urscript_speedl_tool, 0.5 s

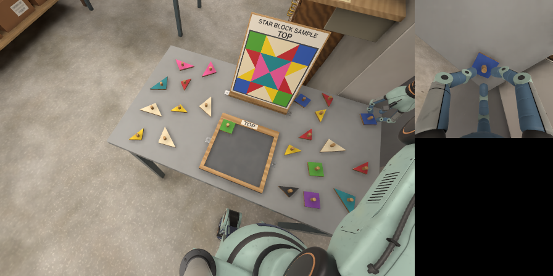R 699 659 391, 4 100 3, 4 -4 100, 31, tips 0 -23 146, 20 12 146, -21 11 146. Base. Head 21 67. Camera 714, 0 92 39, 100 0 0

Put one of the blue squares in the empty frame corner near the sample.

speedl(in_tool([0.003, 0.003, 0.048, 0.00, 0.00, 0.00]), a=5)
rq_move(221)
set_thumb([0.000, 0.015, 0.000])
set_index([-0.012, -0.007, 0.000])
set_middle([0.012, -0.007, 0.001])
set_base([0.000, 0.000, 0.000])
set_head([0.00, 0.00])
